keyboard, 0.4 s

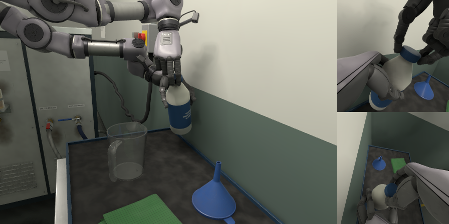R 30 115 659, 15 94 31, -8 33 -94, 37, tips 15 20 124, 23 72 125, 5 72 125, -11 40 66, -27 38 59. L 43 199 684, 27 71 -65, -96 20 -18, 74, tips 15 -4 125, 25 -96 127, 5 -89 126, -15 -91 122, -37 -92 108. Camera 1371, 1 33 94, 100 -4 0

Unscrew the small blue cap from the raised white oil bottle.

R> x20 thumb 2 17 -5 index -1 -8 -1 middle 0 -7 -3 ring 0 0 -1 L> x15 ring 0 6 0
